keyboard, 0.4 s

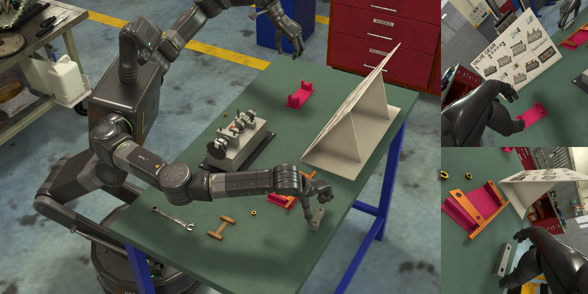R 199 1221 1069, 28 94 -19, 55 1 84, 90, tips 15 -6 124, 24 99 125, 6 99 125, -10 40 66, -21 39 59. L 164 1057 1663, 0 100 0, -82 0 58, 46, tips 14 -16 125, 24 -76 125, 6 -77 125, -10 -40 66, -21 -39 59. Camera 2119, -5 67 74, 100 7 0

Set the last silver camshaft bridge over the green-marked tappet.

R> f1 w1
